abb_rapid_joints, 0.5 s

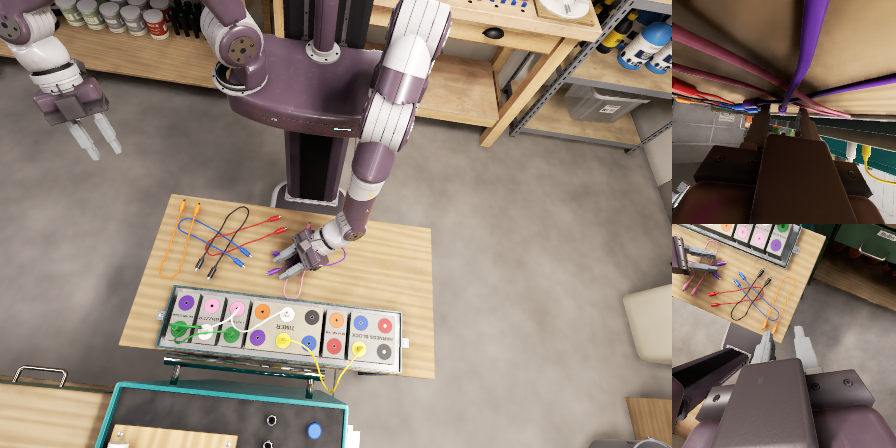R joints 55 14 3 122 -142 -46 65, 328 -400 288, 38 25 -89, 52 -85 -2, 30. L joints -13 36 76 57 -57 -46 -168, 449 -42 20, 37 -70 -61, 89 46 0, 38. Torso joints 814. Base. Camera 706 28 873, -42 6 -90, -8 99 11
T_ROB_R: MoveAbsJ [55.4,14.2,3.3,122.1,-141.7,-46.4,65.0], vmax, fine, tool0;
T_ROB_R: g_MoveTo 30.4;
T_ROB_L: MoveAbsJ [-13.4,35.9,76.0,56.7,-56.9,-45.6,-168.1], vmax, fine, tool0;
T_ROB_L: g_MoveTo 37.6;
Set_torso [814.4];
Set_base [0.0,0.0,0.0];

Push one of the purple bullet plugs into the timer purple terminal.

T_ROB_R: MoveAbsJ [55.3,14.3,3.3,122.1,-141.7,-46.4,65.1], vmax, fine, tool0;
T_ROB_L: MoveAbsJ [-14.5,36.9,75.3,55.8,-56.3,-45.0,-167.5], vmax, fine, tool0;
